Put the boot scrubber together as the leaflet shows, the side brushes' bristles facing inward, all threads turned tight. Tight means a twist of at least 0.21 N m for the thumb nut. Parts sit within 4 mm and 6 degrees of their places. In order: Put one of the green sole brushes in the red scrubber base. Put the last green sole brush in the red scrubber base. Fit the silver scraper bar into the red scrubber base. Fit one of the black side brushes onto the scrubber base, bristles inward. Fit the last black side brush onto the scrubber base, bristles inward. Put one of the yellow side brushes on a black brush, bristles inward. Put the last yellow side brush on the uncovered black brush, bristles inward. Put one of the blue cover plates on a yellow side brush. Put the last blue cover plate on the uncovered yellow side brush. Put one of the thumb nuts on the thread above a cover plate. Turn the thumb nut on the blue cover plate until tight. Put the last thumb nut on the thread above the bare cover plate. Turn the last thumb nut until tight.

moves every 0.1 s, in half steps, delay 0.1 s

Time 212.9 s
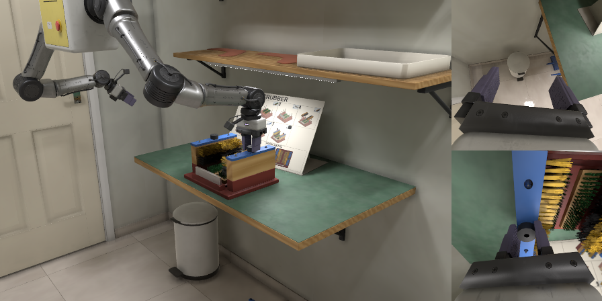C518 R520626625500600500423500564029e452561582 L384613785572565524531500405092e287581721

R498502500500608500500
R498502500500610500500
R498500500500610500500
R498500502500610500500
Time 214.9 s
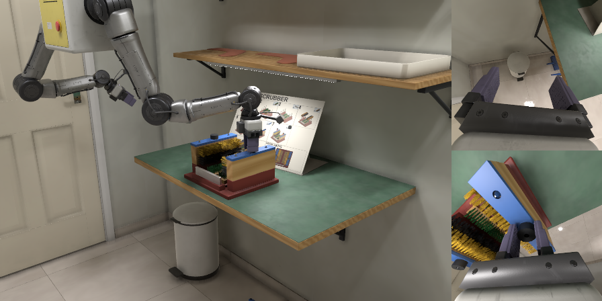C518 R519626624500600500525500403029e439590635 L384613785572565524531500405092e287582721

hold
R500500500500494500500
R500500500500456500500
R500500500500416500500
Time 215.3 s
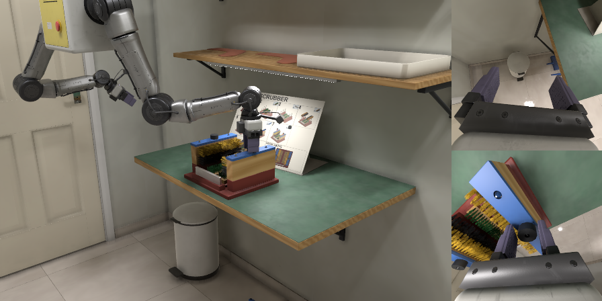C518 R519626625500600500527500404040e439590635 L384613785572565524531500405092e287582721

R500500498500396500500
R500500498500392500500e495490426
R500500500500392500500
R500500500502392500500
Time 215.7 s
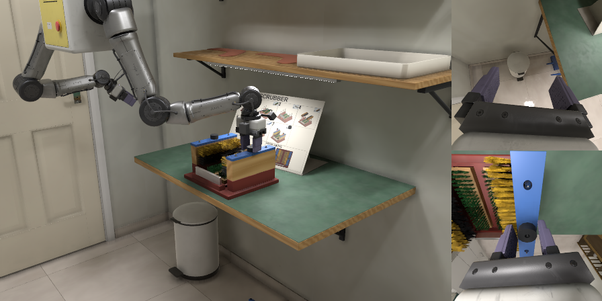C518 R519626625500600499582500443040e438589623 L384613785572565524531500405092e287582721

R500500500502392500500
R500500500500392500500e508472430
R502500500500392500500
R502498498502392500500
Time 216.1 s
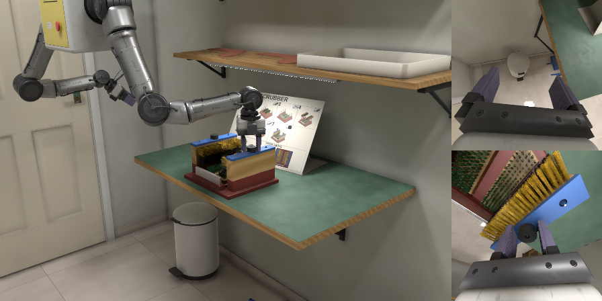C518 R519626625500600500600500509040e439584608 L384613785572565524531500405092e287582722

R500498500502392500500
R500500500500392500500
R500500500500392500500
R500500500500392500500
